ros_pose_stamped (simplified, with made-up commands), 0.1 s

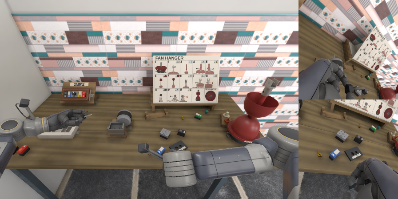R 377 -63 856, -5 19 -98, 89 -43 -13, 7, tips 18 31 106, 18 63 108, 6 44 74, -10 40 66, -21 39 59. L 542 273 970, -7 -99 -12, -97 4 24, 5, tips 19 -32 107, 18 -60 108, 6 -45 63, -10 -43 56, -22 -42 51. Base. Head 0 36. Camera 120 1 1378, 81 0 -59, 0 -100 0
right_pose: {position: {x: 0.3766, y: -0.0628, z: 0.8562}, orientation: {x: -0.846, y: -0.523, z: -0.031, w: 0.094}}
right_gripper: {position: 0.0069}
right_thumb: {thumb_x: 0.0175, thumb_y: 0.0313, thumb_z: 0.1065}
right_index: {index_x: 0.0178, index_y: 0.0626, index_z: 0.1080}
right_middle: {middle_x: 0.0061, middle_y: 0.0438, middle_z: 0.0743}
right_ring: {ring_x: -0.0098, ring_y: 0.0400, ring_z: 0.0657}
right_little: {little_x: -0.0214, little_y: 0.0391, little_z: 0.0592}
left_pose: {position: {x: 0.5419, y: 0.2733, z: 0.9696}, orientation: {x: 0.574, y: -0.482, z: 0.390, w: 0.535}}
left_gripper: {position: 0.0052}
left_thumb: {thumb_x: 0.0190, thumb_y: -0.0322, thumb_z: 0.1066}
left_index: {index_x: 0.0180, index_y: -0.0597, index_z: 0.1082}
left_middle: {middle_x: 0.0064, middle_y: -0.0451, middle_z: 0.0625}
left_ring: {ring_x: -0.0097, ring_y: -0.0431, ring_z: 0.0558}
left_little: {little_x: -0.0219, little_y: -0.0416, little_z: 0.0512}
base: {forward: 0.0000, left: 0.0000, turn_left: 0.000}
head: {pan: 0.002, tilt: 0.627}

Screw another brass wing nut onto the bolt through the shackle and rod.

right_pose: {position: {x: 0.4128, y: -0.0411, z: 0.8424}, orientation: {x: -0.840, y: -0.542, z: 0.027, w: 0.017}}
right_thumb: {thumb_x: 0.0175, thumb_y: 0.0315, thumb_z: 0.1068}
right_index: {index_x: 0.0178, index_y: 0.0624, index_z: 0.1079}
right_middle: {middle_x: 0.0060, middle_y: 0.0439, middle_z: 0.0746}
right_ring: {ring_x: -0.0099, ring_y: 0.0402, ring_z: 0.0653}
right_little: {little_x: -0.0211, little_y: 0.0391, little_z: 0.0593}
left_pose: {position: {x: 0.5425, y: 0.2731, z: 0.9692}, orientation: {x: 0.574, y: -0.482, z: 0.390, w: 0.536}}
left_gripper: {position: 0.0000}
left_thumb: {thumb_x: 0.0196, thumb_y: -0.0481, thumb_z: 0.0985}
left_index: {index_x: 0.0224, index_y: -0.0419, index_z: 0.0964}
left_middle: {middle_x: 0.0064, middle_y: -0.0451, middle_z: 0.0624}
left_ring: {ring_x: -0.0098, ring_y: -0.0433, ring_z: 0.0556}
left_little: {little_x: -0.0216, little_y: -0.0416, little_z: 0.0512}
base: {forward: 0.0000, left: -0.0003, turn_left: 0.000}
